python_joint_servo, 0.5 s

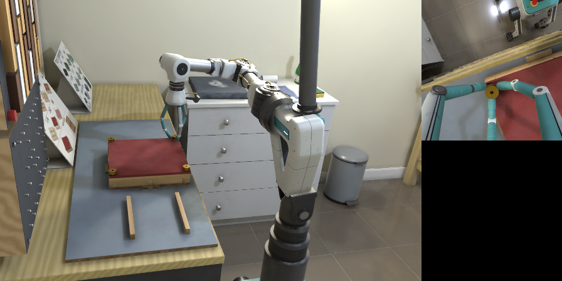R joints 104 99 -84 119 -85 101 161, 352 -438 79, 0 0 -100, 77 64 0, 21, tips 0 -17 199, 15 8 199, -14 9 199. Torso joints 238. Base. Camera 617 1049 784, -24 -87 -43, -97 24 7
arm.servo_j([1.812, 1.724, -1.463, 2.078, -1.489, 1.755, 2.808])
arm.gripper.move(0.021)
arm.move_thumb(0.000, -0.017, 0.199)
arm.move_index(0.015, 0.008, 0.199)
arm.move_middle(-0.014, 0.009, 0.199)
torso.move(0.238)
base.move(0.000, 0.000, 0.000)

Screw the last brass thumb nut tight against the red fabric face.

arm.servo_j([1.812, 1.724, -1.464, 2.077, -1.489, 1.755, 2.885])
arm.gripper.move(0.029)
arm.move_thumb(0.000, -0.020, 0.199)
arm.move_index(0.018, 0.011, 0.199)
arm.move_middle(-0.018, 0.011, 0.199)
